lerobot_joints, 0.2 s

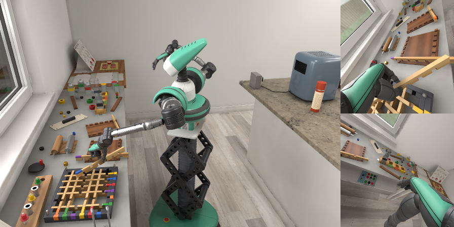R joints 108 106 -65 123 -77 88 -169, 317 -397 333, 1 1 -100, 99 17 1, 96, tips 15 -12 123, 21 106 124, 4 106 125, -13 107 122, -28 104 102. L joints 63 124 -80 112 127 -41 -46, 293 528 101, 0 0 -100, -95 31 0, 0, tips 15 -37 124, 17 -58 126, 7 -45 62, -10 -42 56, -22 -41 51. Torso joints 342. Base. Camera -465 1510 962, 31 -84 -44, -94 -35 -1
{"right_j1.pos": 108.0, "right_j2.pos": 106.1, "right_j3.pos": -65.2, "right_j4.pos": 123.4, "right_j5.pos": -76.9, "right_j6.pos": 88.4, "right_j7.pos": -169.2, "right_grip.pos": 100, "right_thumb_x.pos": 15.0, "right_thumb_y.pos": -12.0, "right_thumb_z.pos": 123.1, "right_index_x.pos": 21.1, "right_index_y.pos": 105.7, "right_index_z.pos": 124.2, "right_middle_x.pos": 4.0, "right_middle_y.pos": 106.3, "right_middle_z.pos": 125.3, "right_ring_x.pos": -12.5, "right_ring_y.pos": 106.7, "right_ring_z.pos": 121.6, "right_little_x.pos": -28.1, "right_little_y.pos": 104.4, "right_little_z.pos": 102.2, "left_j1.pos": 63.2, "left_j2.pos": 123.7, "left_j3.pos": -80.4, "left_j4.pos": 112.0, "left_j5.pos": 126.7, "left_j6.pos": -41.0, "left_j7.pos": -46.0, "left_grip.pos": 0, "left_thumb_x.pos": 15.4, "left_thumb_y.pos": -36.9, "left_thumb_z.pos": 124.3, "left_index_x.pos": 16.7, "left_index_y.pos": -58.1, "left_index_z.pos": 125.7, "left_middle_x.pos": 6.6, "left_middle_y.pos": -44.7, "left_middle_z.pos": 62.5, "left_ring_x.pos": -10.4, "left_ring_y.pos": -42.3, "left_ring_z.pos": 56.3, "left_little_x.pos": -21.8, "left_little_y.pos": -41.4, "left_little_z.pos": 51.1, "t1.pos": 342.0, "forward.pos": 0.0, "left.pos": 0.0, "turn_left.pos": 0.0}

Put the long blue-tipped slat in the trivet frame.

{"right_j1.pos": 107.9, "right_j2.pos": 105.8, "right_j3.pos": -65.3, "right_j4.pos": 123.1, "right_j5.pos": -77.1, "right_j6.pos": 88.3, "right_j7.pos": -169.3, "right_grip.pos": 100, "right_thumb_x.pos": 14.9, "right_thumb_y.pos": -12.0, "right_thumb_z.pos": 123.1, "right_index_x.pos": 21.1, "right_index_y.pos": 105.6, "right_index_z.pos": 124.3, "right_middle_x.pos": 3.9, "right_middle_y.pos": 106.3, "right_middle_z.pos": 125.3, "right_ring_x.pos": -12.6, "right_ring_y.pos": 106.7, "right_ring_z.pos": 121.6, "right_little_x.pos": -28.2, "right_little_y.pos": 104.3, "right_little_z.pos": 102.2, "left_j1.pos": 63.0, "left_j2.pos": 123.4, "left_j3.pos": -80.2, "left_j4.pos": 111.9, "left_j5.pos": 126.5, "left_j6.pos": -40.9, "left_j7.pos": -45.7, "left_grip.pos": 1, "left_thumb_x.pos": 16.9, "left_thumb_y.pos": -46.8, "left_thumb_z.pos": 121.3, "left_index_x.pos": 17.9, "left_index_y.pos": -48.1, "left_index_z.pos": 122.5, "left_middle_x.pos": 6.6, "left_middle_y.pos": -44.7, "left_middle_z.pos": 62.3, "left_ring_x.pos": -10.6, "left_ring_y.pos": -42.6, "left_ring_z.pos": 56.0, "left_little_x.pos": -21.3, "left_little_y.pos": -41.0, "left_little_z.pos": 51.3, "t1.pos": 342.0, "forward.pos": -29.7, "left.pos": -6.1, "turn_left.pos": 5.3}
